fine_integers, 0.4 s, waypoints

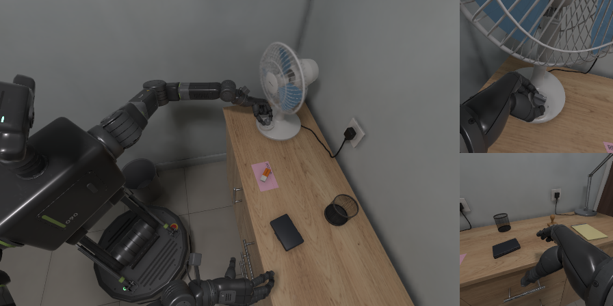R 577 147 101, 6 73 -68, 95 18 26, 96, tips 15 -12 123, 21 106 124, 4 106 125, -13 107 122, -28 104 102. L 323 716 49, 68 -22 -70, -31 -95 0, 15, tips 15 -27 124, 15 -68 125, 7 -45 63, -10 -43 56, -22 -42 51. Camera 585 24 845, -31 47 -83, 83 56 0
57674,14677,10054,-15192,-20475,-9335,9600,1527,-1242,12292,2111,10567,12423,395,10634,12531,-1255,10671,12162,-2816,10438,10222,32283,71554,4913,27490,-4328,11646,1482,1539,-2654,12442,1512,-6785,12522,664,-4487,6279,-998,-4323,5603,-2185,-4194,5111

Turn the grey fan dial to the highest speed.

57674,14679,10051,-15196,-20468,-9330,9600,1492,-1200,12307,2112,10562,12425,393,10631,12533,-1256,10666,12164,-2816,10434,10224,32244,71525,4868,27496,-4315,11628,0,1526,-3456,12241,1601,-5898,12323,664,-4482,6327,-1006,-4299,5693,-2180,-4110,5202
